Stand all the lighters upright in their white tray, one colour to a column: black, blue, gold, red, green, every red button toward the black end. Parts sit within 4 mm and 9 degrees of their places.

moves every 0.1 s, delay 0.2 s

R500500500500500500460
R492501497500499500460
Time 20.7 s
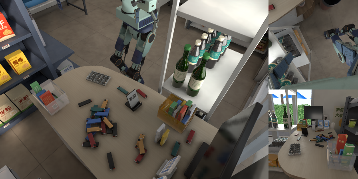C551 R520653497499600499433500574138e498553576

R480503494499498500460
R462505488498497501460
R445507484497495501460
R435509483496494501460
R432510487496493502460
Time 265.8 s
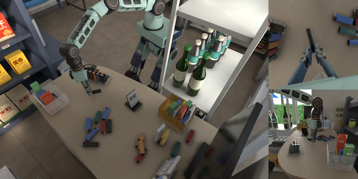C551 R437701410517598489509487401010e467612492

R496497501499542484500
R496497501500540483500
R496497501502539481500
R496497501503538478500
R496497501503537477500
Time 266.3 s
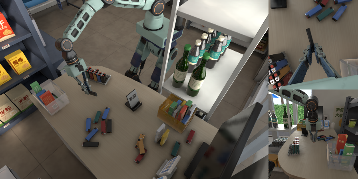C551 R435699410529590468433496426010e462611502

R495497502504537476500
R496497501505536474500
R497498501506534472500
R496498501507533471500
R496497501507531470500
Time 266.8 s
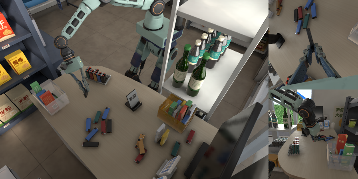C551 R433698411539577450408538488010e458614509

R496498501507530469500
R496498500508528468500
R497498500509526466500
R497498501510525465500
R496498501510524464500
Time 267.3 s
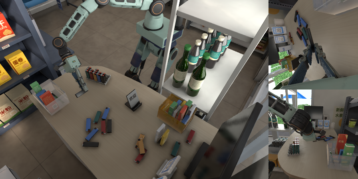C551 R430696411547559435454580539010e454620514

R497497500510521462500
R497498500510519462500
R496499500511518461500
R496498500512516460500
R497499499512514459500
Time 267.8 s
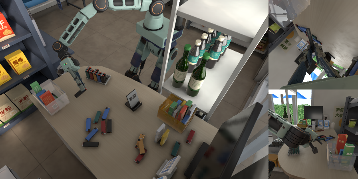C551 R429695412552538423534574559010e452630516

R498500499511512460500
R498503500511509460500
R497506500510507464500
R498509499506504478500
R499510500
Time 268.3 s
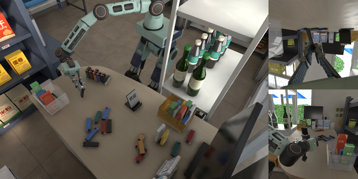C551 R427695412553514417582513555010e452645515

R501509500
R501508500500500500529
hold
hold
hold
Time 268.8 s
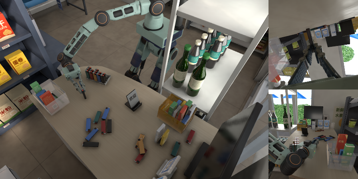C551 R427700412553510416585501553015e452650514

hold
hold
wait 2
R500492500
R500481500500500501500
R500469500501500508500
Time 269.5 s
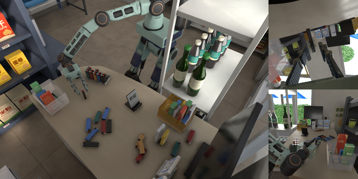C551 R427700411553510416585501553040e452649514

R500465501502501516500
R501473502503500528500
R503488502505498537500e509434510
R503494501507495541500e516436503
R503495501509492541500e521442496
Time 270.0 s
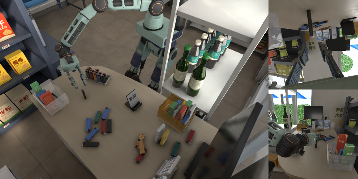C551 R427686412546529416580526553040e453618520

R502496500511489540500e527447488
R503497499512486539500
R503497499514484537500
R503497499515483535500
R504497498517481533500
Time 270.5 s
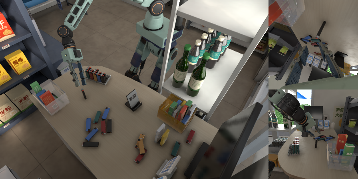C551 R429684412522571433532560574040e468590513

R503498498520479531500
R504499497522477529500
R503501498523477526500
R503509498523479522500
R502519498521482518500
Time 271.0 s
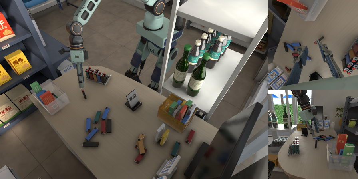C551 R431682411492593465469531590040e488581495

R501527499513490510500
R501528500
R500521501
R501513501501500500474
R501506500
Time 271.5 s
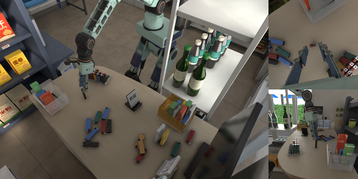C551 R431693410478596486447500585040e493587483

hold
hold
hold
hold
hold
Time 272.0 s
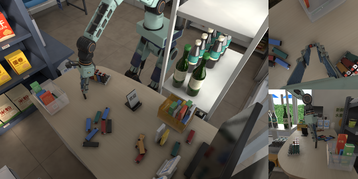C551 R431695410477596486446499584023e493588483

hold
R500491500
R501479501499499499500
R503458505496494497500
R506444511492488494500
R515442521489484493500
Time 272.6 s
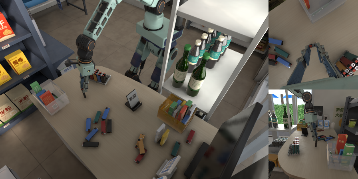C551 R432689410479596485445501584022e493583487

R525451530488482493500
R535468538489482496500
R542483545490483498500
R546497548493485502500
R545507546496487506500
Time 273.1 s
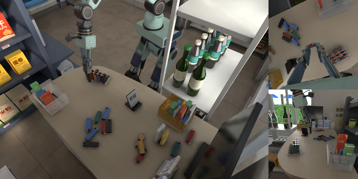C551 R445665426494592462423520561022e499562518

R543524541499488510500
R536539534502490513500
R523551521504492514500
R512552509504494512500
R505538501503496506500
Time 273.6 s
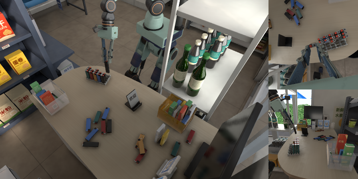C551 R467677447487589456409507542022e511555528

R500517497501499502500
R499505498
hold
hold
hold
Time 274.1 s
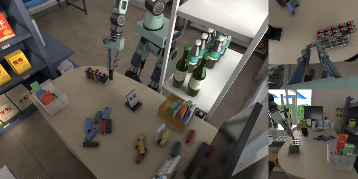C551 R468691447481589458407498537022e506558521

hold
R483501506
R469502511
R476501508
hold
hold
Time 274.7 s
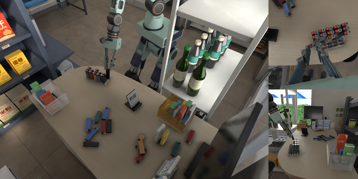C551 R460691450482589458407499538022e500559525

hold
hold
R500501500
R501503500
R501504501
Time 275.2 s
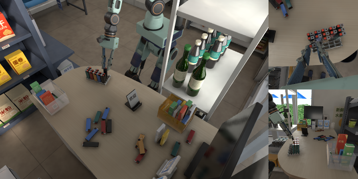C551 R460691450481589458407498538022e501559524

R501504501501500500500
R500504499503500499500
R499504497505500498500
R499503496507500497500
R498502496507500497500
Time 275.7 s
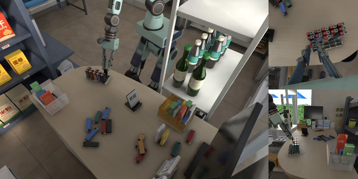C551 R460693450483590461407498537022e501560521

R498503495506501498500
R498503496506501498500
R498502496506500498500
R498501495504500499500
R498500495503500499500
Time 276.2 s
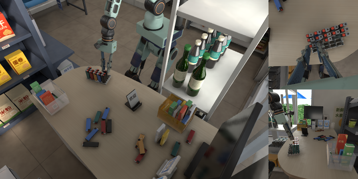C551 R459695448487595472408499538022e502562512

hold
hold
R500500500
hold
R500500500501500500510
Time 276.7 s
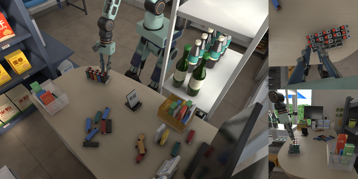C551 R458695446489596476407499538022e502563510

R500500500500500500506
R500500500500500500500
hold
R500499500
R501493501
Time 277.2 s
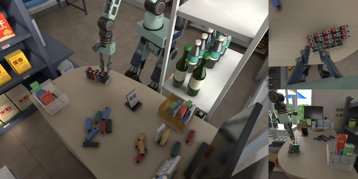C551 R458695446489597476407498538029e502563510

R501484502499500500500
R500471496498496500503
R496462485496491499500
R491471465495489499500
R486486447494489500500
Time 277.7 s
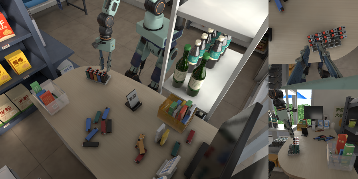C551 R458685445490596474406499534030e505560516

R485497438495490500500
R484499437495491500500
R484500437495492500500
R484503437495492501500
R485507437494492501500
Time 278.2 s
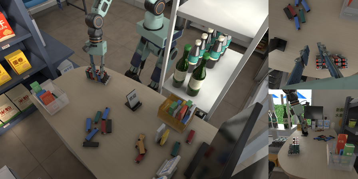C551 R450679416496593464401502515032e492572503

R485512439494492501500
R486524445493492501500
R488537451493491502500
R490549464493491502500
R494554477494493502500
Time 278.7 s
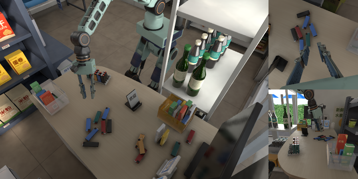C551 R442686384502590456400502499032e481598485

R496541490495496502500
R499521497
R500507500
hold
hold
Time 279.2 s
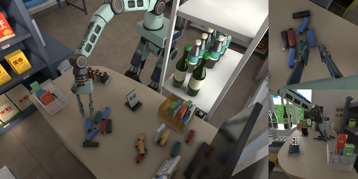C551 R439705376504587450401499490032e476613481

hold
hold
R501502500
R501504500
R500506500
R500506499
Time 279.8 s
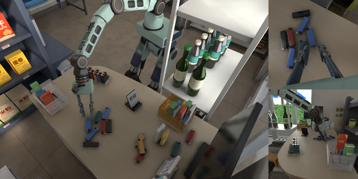C551 R439706376504587450401499490032e476613481

R500505499
R500505500
R500505500
R500505500
R500500500
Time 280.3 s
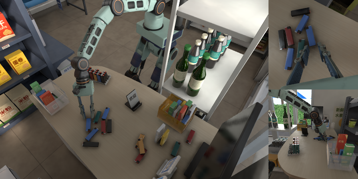C551 R439709376504587450401499490032e476615481

R500500500500500500497
R500500500500500500496
R500500500500500500490
R500500500500500500505
R500500500500500500509
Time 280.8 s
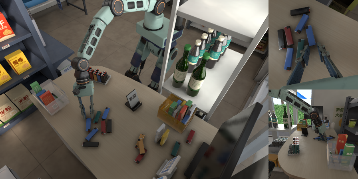C551 R439710376504586450401499490026e476615481

R500500500500500500492
hold
hold
hold
hold
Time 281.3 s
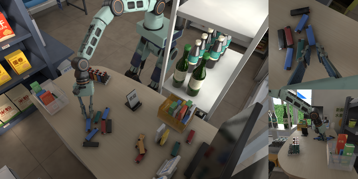C551 R439709376504586450401499490013e475615481

hold
R500500500500500500517
R500499500
R500492500
R500486500
R500489500
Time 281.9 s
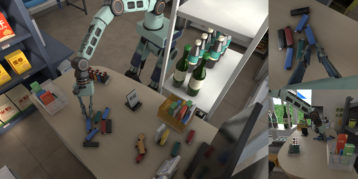C551 R439708376504586450401499490030e476614481

hold
hold
hold
R501496491500500500496
R502492480
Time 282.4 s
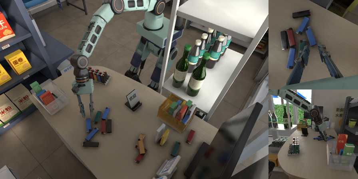C551 R439706376504586450401499490030e476612481

R504495471
R504499467
R503505476
R501508489500501500500
R499505498
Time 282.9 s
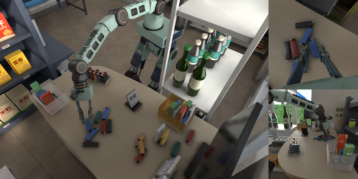C551 R441704362505587451401499490026e483628471

R499502500
hold
hold
R499494501499500500503
R499490503498499499500
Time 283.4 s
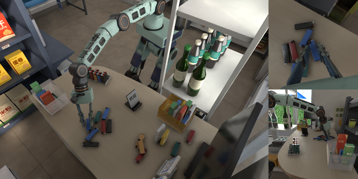C551 R441706362504587450400499491026e483630470

R498491511494496499500
R497497518490494498500
R496502522488493497500
R496506521487493498500
R498507513491496499500
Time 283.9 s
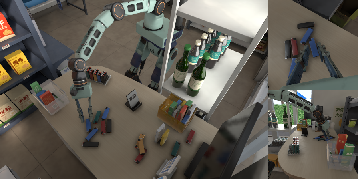C551 R440703368510579440401500483029e473619482

R499505504
R501505500
hold
hold
R500500500
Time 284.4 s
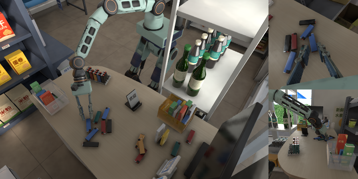C551 R439706372513574434402499479029e467620489

R500500500500500500497
R500502500
R500504499
R500505499
R500506500
R500505500
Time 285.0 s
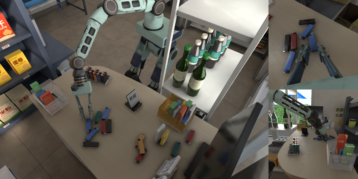C551 R439707372513574434402499479026e467621489

R500505500
R500505500
R500505500
hold
R500500500
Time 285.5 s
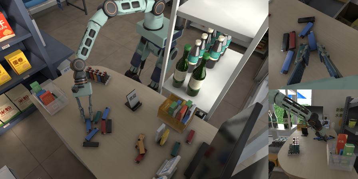C551 R439710372513574434402499479026e467622488

hold
hold
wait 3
R500500500500500500487
hold
hold
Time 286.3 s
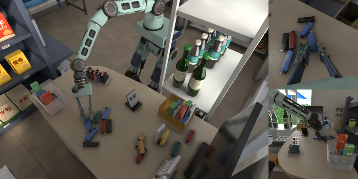C551 R439710372513574434402499479026e467622488

hold
hold
hold
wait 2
R500491500
R500481503500498500500
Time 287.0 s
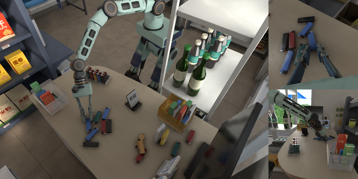C551 R439710372513574434402499479022e467622488

R499470521502489501500
R499465541504478501500
R497472556504470501500
R498487562503466500500
R498501564501464498500
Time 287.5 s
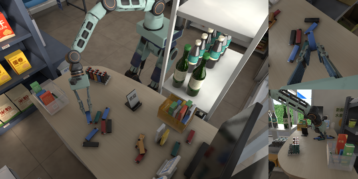C551 R439697384525577441409498459022e463615497

R498511564499464497500
R499525555498469496500
R500534544498476496500
R501529525499486497500
R501518509
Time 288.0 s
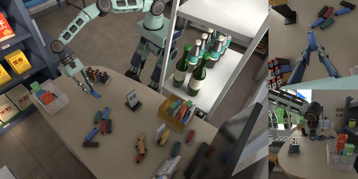C551 R438702416556575466449499414022e458631501

R501511502501498501500
R500507500501499501511
R500504500
hold
hold
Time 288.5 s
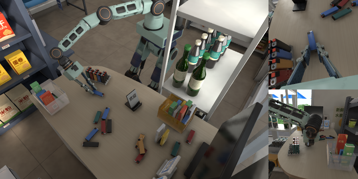C551 R438710420560575471457500410027e458637499

hold
hold
R500492500
R501484499501500502500
R506483496506500511500
R512489494510500521500
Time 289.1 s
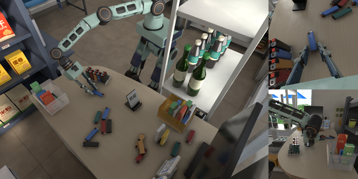C551 R438708420559575471456500410034e458633499

R517493493513500529500
R520495492517500534500
R521496491518500537500
R521498490518500537500
R520501490517500537500
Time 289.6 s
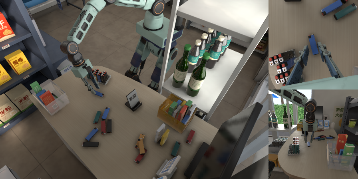C551 R446703416517598492456500410034e476598490

R519505490517500535500
R514507493512499525500
R506508496
R499507501
hold
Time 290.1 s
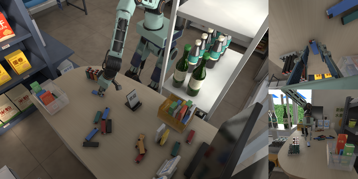C551 R456704411462591518456499410034e502596470

hold
hold
R499505501
R499510501
R499511500
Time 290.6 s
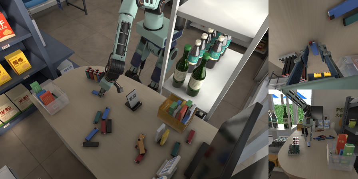C551 R455706411462591518456499410034e502597470

R500508500500499501480
R500504500
R500501500500500500500
hold
hold
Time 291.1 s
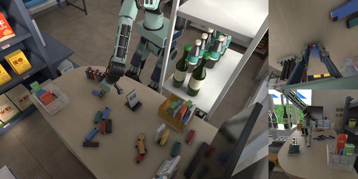C551 R455710411461590518457499410023e502599469

hold
R500499500
R500492500
R501482501497501500500
R506471504484507498500
R512466508470514496500
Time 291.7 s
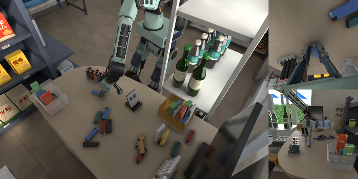C551 R455707411461590518457499410022e502596470

R515471512464517493500
R516482512464518490500
R515492510465517486500
R514497509467516483500
R513500509467515480500
